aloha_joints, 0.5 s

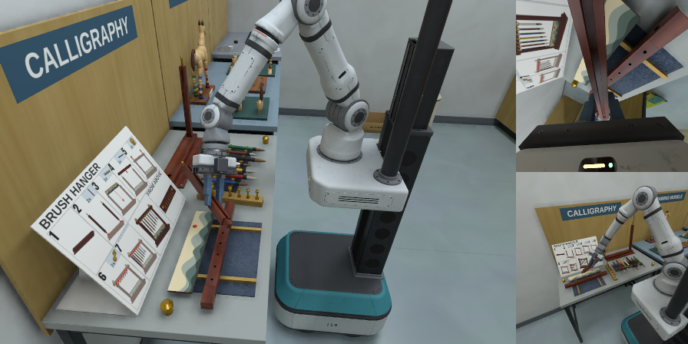R joints -32 28 116 67 36 26, 448 388 137, -4 62 -79, -78 -51 -36, 21. Torso joints 442. Base. Camera 285 1047 687, 6 -83 -56, -100 -8 2
[-0.563, 0.483, 2.024, 1.176, 0.629, 0.456, 0.19, 0.442, 0.000, 0.000, 0.000]

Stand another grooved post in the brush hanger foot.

[-0.375, 0.459, 2.050, 1.208, 0.769, -0.093, 0.00, 0.442, 0.000, 0.000, 0.000]
